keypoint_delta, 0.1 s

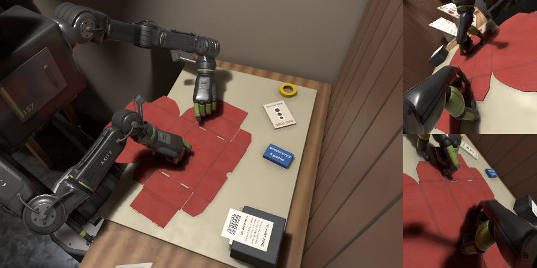R -123 885 549, -4 100 0, 100 4 2, 27, tips 16 17 107, 16 75 106, 6 44 74, -10 40 66, -21 39 59. L -33 881 710, -2 98 -20, 10 20 97, 28, tips 16 -17 107, 16 -77 107, 6 -43 74, -10 -40 66, -21 -39 60. Base. Camera 895, -3 81 58, 100 3 0

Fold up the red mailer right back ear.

R501517502481496497500501498t499497500i498515506m500500500r500500500l500500500 L496501494499498496500500505t501499499i500501500m500500499r500500500l500500499 B500500500
